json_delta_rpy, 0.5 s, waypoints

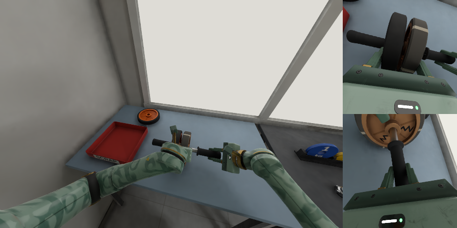R 489 -120 84, 46 62 -63, 84 -6 55, 31. L 465 35 119, 67 -5 -74, -6 -100 1, 76. Base. Head 10 38. Camera 149 15 572, 77 14 -62, 17 -98 0

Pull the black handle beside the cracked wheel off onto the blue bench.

{"right": {"position": {"x": -2.7, "y": -53.3, "z": 0.0}, "grip": 0.00}, "left": {"position": {"x": -0.7, "y": 0.4, "z": -0.4}, "rotation": {"roll": -0.2, "pitch": -0.1, "yaw": 0.0}}, "base": {"forward": -0.1, "left": 0.0, "turn_left": 0.0}}
